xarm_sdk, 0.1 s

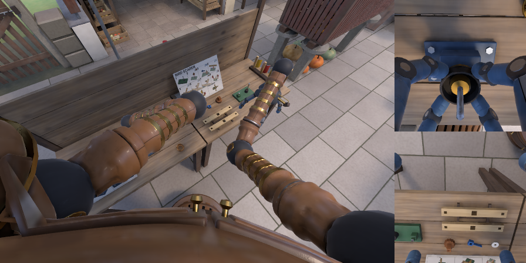R 718 -269 331, 0 0 -100, 0 100 0, 195, tips 0 -110 179, 109 0 179, 0 109 179, -109 0 179. L 476 432 99, 0 0 -100, 100 -2 0, 52, tips 0 35 179, 35 0 179, 0 -36 179, -36 0 178. Base. Camera 104 11 1057, 48 8 -87, 16 -99 0
right.set_servo_cartesian([718.1, -268.7, 330.7, -179.9, 0.0, -179.9])
right.set_gripper_position(850)
right.move_thumb(0.0, -109.6, 178.9)
right.move_index(109.4, 0.0, 179.0)
right.move_middle(0.0, 109.4, 179.0)
right.move_ring(-109.4, 0.0, 179.0)
left.set_servo_cartesian([475.8, 431.9, 99.2, 180.0, 0.0, 89.0])
left.set_gripper_position(225)
left.move_thumb(0.0, 35.1, 178.7)
left.move_index(35.3, -0.1, 178.8)
left.move_middle(-0.2, -36.2, 178.7)
left.move_ring(-36.2, 0.2, 178.4)
base.move(0.0, 0.0, 0.0)

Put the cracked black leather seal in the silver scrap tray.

right.set_servo_cartesian([718.2, -268.8, 330.7, -179.9, 0.0, -179.9])
left.set_servo_cartesian([476.1, 431.2, 106.4, 180.0, 0.0, 89.0])
left.set_gripper_position(159)
left.move_thumb(0.0, 25.0, 175.0)
left.move_index(21.2, 0.0, 173.1)
left.move_middle(0.1, -21.9, 173.0)
left.move_ring(-24.7, 0.2, 173.1)
base.move(0.0, 0.1, 0.0)
